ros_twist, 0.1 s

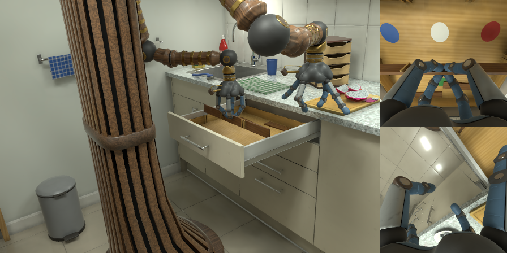R 541 -400 989, 0 0 -100, 100 0 0, 62, tips 0 -41 173, 144 0 160, 0 41 172, -144 0 159. L 459 9 873, 0 -1 -100, -70 71 -1, 12, tips 0 16 175, 14 1 174, -1 -16 175, -15 -1 175. Base. Camera -485 -1205 1413, 47 81 -35, 85 -53 -8

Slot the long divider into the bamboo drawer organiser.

right_twist: {linear: {x: 0.000, y: 0.000, z: 0.000}, angular: {x: 0.00, y: 0.00, z: 0.00}}
right_gripper: {position: 0.062}
right_thumb: {thumb_x: 0.000, thumb_y: 0.000, thumb_z: 0.000}
right_index: {index_x: 0.000, index_y: 0.000, index_z: 0.000}
right_middle: {middle_x: 0.000, middle_y: 0.000, middle_z: 0.000}
right_ring: {ring_x: 0.000, ring_y: 0.000, ring_z: 0.000}
left_twist: {linear: {x: 0.005, y: -0.006, z: -0.022}, angular: {x: 0.00, y: 0.00, z: 0.00}}
left_gripper: {position: 0.000}
left_thumb: {thumb_x: 0.000, thumb_y: 0.000, thumb_z: 0.000}
left_index: {index_x: 0.000, index_y: 0.000, index_z: 0.000}
left_middle: {middle_x: 0.000, middle_y: 0.000, middle_z: 0.000}
left_ring: {ring_x: 0.000, ring_y: 0.000, ring_z: 0.000}
cmd_vel: {linear: {x: 0.000, y: 0.000}, angular: {z: 0.00}}
